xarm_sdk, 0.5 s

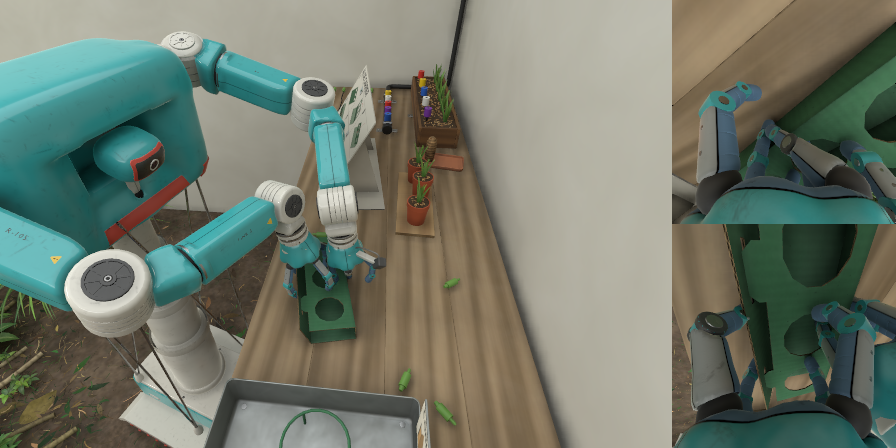R 457 58 49, 19 10 -98, 95 -26 16, 81, tips 0 -48 123, 46 0 123, 0 46 123, -47 0 123. L 528 101 25, 11 5 -99, 50 -87 2, 0, tips 0 -20 114, 40 0 123, 0 -26 132, -22 0 131. Camera 728 -400 656, -32 69 -65, 91 41 -1
right.set_servo_cartesian([457.2, 58.3, 48.5, 171.0, -8.5, 75.8])
right.set_gripper_position(547)
right.move_thumb(0.0, -48.4, 123.3)
right.move_index(46.1, 0.0, 122.8)
right.move_middle(0.0, 46.1, 123.2)
right.move_ring(-47.3, 0.0, 123.3)
left.set_servo_cartesian([528.3, 101.4, 24.5, 179.1, -6.7, 30.1])
left.set_gripper_position(0)
left.move_thumb(0.0, -19.7, 113.7)
left.move_index(39.9, 0.0, 123.4)
left.move_middle(0.0, -25.8, 131.7)
left.move_ring(-22.0, 0.0, 131.3)

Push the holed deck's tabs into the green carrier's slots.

right.set_servo_cartesian([467.2, 63.6, 49.5, 170.4, -8.7, 75.9])
right.set_gripper_position(454)
right.move_thumb(0.0, -42.7, 123.2)
right.move_index(47.5, 0.0, 123.3)
right.move_middle(0.0, 46.5, 123.6)
right.move_ring(-46.6, 0.0, 123.3)
left.set_servo_cartesian([527.5, 102.6, 16.8, 179.4, -7.2, 30.3])
left.move_thumb(0.0, -23.3, 110.6)
left.move_index(40.0, 0.0, 123.4)
left.move_middle(1.0, -22.0, 130.6)
left.move_ring(-24.4, 0.0, 131.5)
